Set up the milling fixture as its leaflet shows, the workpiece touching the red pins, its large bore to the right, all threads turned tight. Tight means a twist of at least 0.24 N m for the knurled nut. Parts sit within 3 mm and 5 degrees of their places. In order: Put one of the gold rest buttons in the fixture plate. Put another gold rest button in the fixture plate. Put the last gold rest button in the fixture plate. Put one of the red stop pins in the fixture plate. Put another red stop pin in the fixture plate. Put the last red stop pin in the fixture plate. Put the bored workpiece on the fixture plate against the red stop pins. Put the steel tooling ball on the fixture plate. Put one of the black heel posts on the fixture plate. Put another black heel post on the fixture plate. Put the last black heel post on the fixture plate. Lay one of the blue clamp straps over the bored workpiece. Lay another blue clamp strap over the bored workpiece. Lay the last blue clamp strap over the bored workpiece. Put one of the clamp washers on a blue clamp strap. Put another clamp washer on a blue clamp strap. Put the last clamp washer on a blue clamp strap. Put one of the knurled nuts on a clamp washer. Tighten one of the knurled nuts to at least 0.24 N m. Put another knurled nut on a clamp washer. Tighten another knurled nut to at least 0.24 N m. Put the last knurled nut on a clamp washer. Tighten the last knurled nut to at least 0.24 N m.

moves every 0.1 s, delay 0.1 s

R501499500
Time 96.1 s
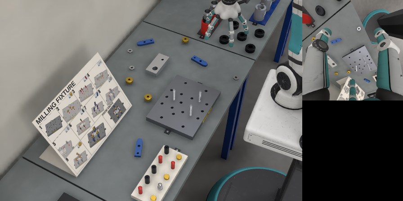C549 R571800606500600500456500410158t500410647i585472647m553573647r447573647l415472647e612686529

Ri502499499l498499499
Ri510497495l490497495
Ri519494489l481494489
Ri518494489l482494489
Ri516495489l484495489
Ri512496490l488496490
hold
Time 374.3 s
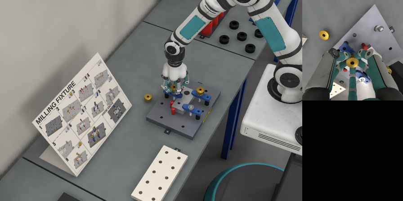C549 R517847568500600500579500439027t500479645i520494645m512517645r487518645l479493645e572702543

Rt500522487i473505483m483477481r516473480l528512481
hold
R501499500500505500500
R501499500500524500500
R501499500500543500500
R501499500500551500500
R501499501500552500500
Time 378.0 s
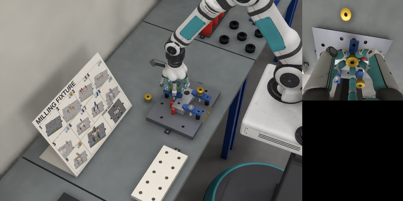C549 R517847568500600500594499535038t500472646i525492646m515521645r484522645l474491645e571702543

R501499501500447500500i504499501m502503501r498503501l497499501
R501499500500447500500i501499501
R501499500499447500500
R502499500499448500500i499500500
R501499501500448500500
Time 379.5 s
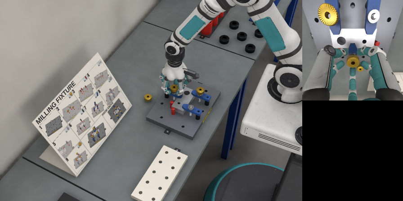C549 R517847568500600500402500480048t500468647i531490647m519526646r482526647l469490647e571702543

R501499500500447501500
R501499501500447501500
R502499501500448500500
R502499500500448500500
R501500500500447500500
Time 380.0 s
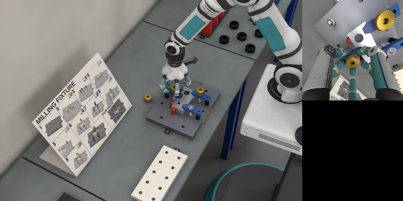C549 R517847568500600500462500407048t500468647i531490647m519526646r482526647l469490647e572702543

R501499500500447500500t500503500i497501500m499498500r502497500l503501500
R501499500500447500500t500507500i493502500m496495500r504494500l507502500
R501499500500448500500t500510500i490503500m495492500r506492500l510503500
R501499501500448500500t500505500i495502500m494492500r503496500l505502500
R501499501500455501500t500505500i495502500m497496500r503495500l505502500
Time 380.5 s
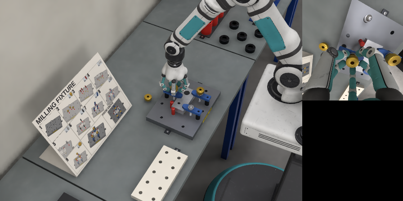C549 R517847568501600500557500418034t500475647i524492647m515521647r486520647l476492647e571702543

R502499500500476501500t500502499i497501498m498498498r502497498l504502498
R502499500500493500500t500511495i485505492m492488492r510487492l515505492
Rt500518490i476508485m486480485r516479484l524508485
Rt500515492i481506489m489484489r514483488l520507488
R502499501500509500500t500515492i480506488m488484489r515483487l521507488
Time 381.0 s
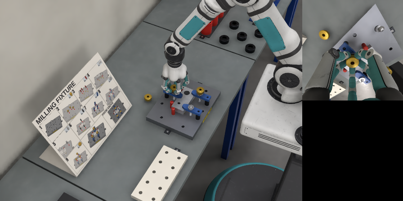C549 R517847568500600500580500440028t500478646i520494645m513517645r486517646l479493646e571702543

R502498501500529500500t500516492i479506488m488483489r515482487
R502498501500545500500t500519489i476508484m485480485r517479483l525508484
R502498501500552500500t500520488i474509483m484479484r518477482l527508482
R501498500500553500500i475509483m483480484
R501498500500553500500t500519489i475509484l527506483
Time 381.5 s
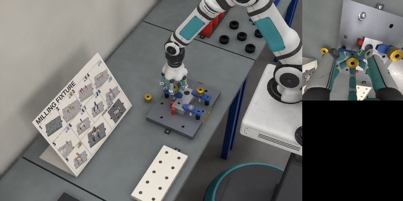C549 R517847568500600500524500403027t500479646i519493645m513517645r487518646l479494646e571702543

R501498501500553500500l528506483
R502498501500553500500
R502498501500553500500
R501498501500553500500
R501498501500553500500i475510483m482481484l527505483
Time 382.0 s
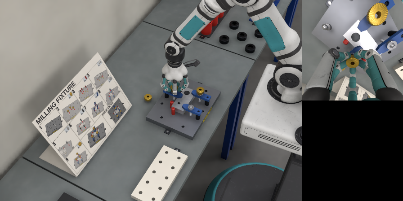C549 R517847568500600500432500427027t500479645i520493645m513517645r487518646l479494646e571702543

R502498501500552500500
R502498501500552500500
R501498501500553500500
R502498501500553500500
R502498501500553500500
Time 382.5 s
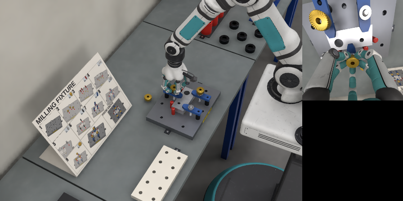C549 R517847568500600500401500517027t500479646i520494645m513517645r487518646l480494646e571702543

R502498501500553500500
R502498501500553500500
R502498501500553500500
R502498501500552500500
R502498501500552500500
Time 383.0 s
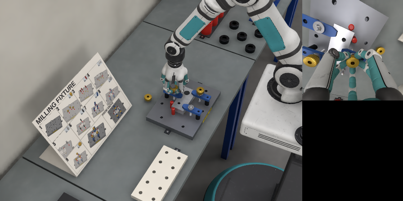C549 R517847568500600500460500592027t500478646i520494645m513517645r487518646l480493646e571702543

R502498501500553500500m482482485
R502498501500553500500
R502498501500553500500
R502498501500553500500
R502498501500553500500t500514492i482506489m487487490r513484488l519504489
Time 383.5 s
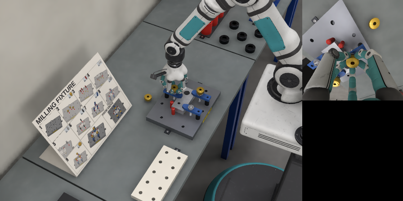C549 R517847568500600500555500584027t500478646i520494645m512517645r487517646l480493646e571702543

R502498501500552500500t500504498i494502497m496496497r504495497l506502497
R502498501500552500500t500499500i500499500m501500500r500501500l500501500
R502499501500553500500i501500500l499500500
R502499500500548500500m500501500r500501500
R502499500500513500500t500500499i501501500m500501500
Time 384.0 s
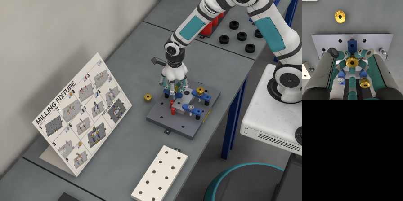C549 R517847568500600500600500501031t500476646i522493646m514518646r486519646l477493646e571702543

R501499500500473500500t500497499i503500499m501503499r498502499l498499499
R501499500500452500500t500493500i508498500m504507501r495507500l493497500
R502499501500447500500t500492500i509497500m504506501l491497500
R502499501500447500500t500495501i507497501l494498501
R501499500500447500500i503498501m502502501
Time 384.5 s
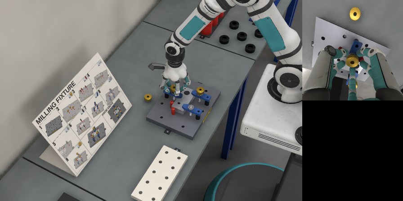C549 R517847568500600500583500556045t500469646i529491646m517524646r482525646l471490646e571702543

R501499500500447500500r500501500
R501499500500447500500m501501500
R501499501499448500500
R501499501499448500500
R501500501500447500500
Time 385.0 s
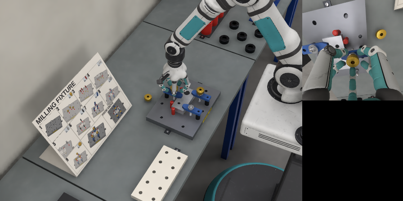C549 R517847568500600500498500600048t500468646i531490647m519525646r481526646l469490647e571702543

R501500500500447501500
R501499500500448500500
R502498500500448500500
R501499500500447500500
R501499501500447500500
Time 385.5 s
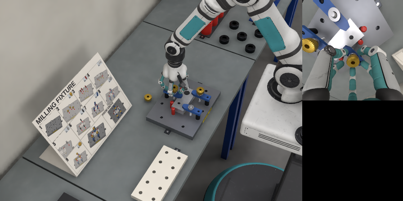C549 R517847568500600500415500553048t500468646i531490647m519526646r481526646l469490647e571702543

R501499501500447500500
R501499500500448500500
R502500500500448500500
R502500500500447500500
R501499500500447500500
